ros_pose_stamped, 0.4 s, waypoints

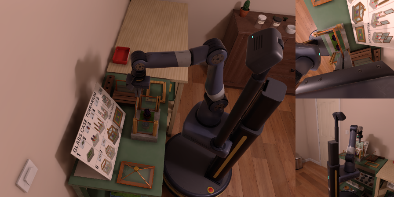R 403 294 282, 1 0 -100, 91 42 0, 3. Base. Camera 8 924 1143, 30 -57 -77, -85 -52 5
pose: {position: {x: 0.4031, y: 0.2938, z: 0.2823}, orientation: {x: 0.537, y: 0.844, z: 0.000, w: 0.004}}
gripper: {position: 0.0027}
base: {forward: 0.0000, left: 0.0000, turn_left: 0.000}

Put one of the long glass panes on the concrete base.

pose: {position: {x: 0.4021, y: 0.2936, z: 0.2183}, orientation: {x: 0.537, y: 0.844, z: 0.000, w: 0.005}}
gripper: {position: 0.0000}
base: {forward: 0.0001, left: 0.0000, turn_left: 0.000}
